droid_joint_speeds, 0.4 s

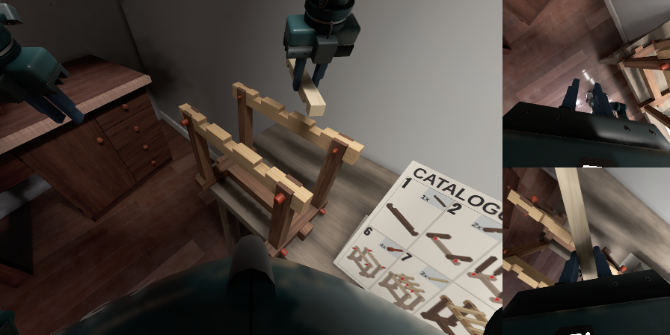R joints 124 27 -112 88 -72 78 53, 530 -115 1148, 26 0 -97, 7 -100 1, 28. L joints 101 72 -79 110 91 -97 38, 445 350 1126, 26 0 -97, 0 -100 0, 26. Torso joints 426. Base. Head 0 48. Camera 108 0 1352, 67 0 -74, 0 -100 0

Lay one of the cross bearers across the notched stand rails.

[-0.01, -0.68, -0.02, -0.33, 0.06, -0.08, 1.54, 1.00, 0.00, 0.00, 0.00, 0.00, 0.00, 0.00, 0.00, 0.76, 0.001, 0.000, 0.000, 0.000, 0.00, 0.00]
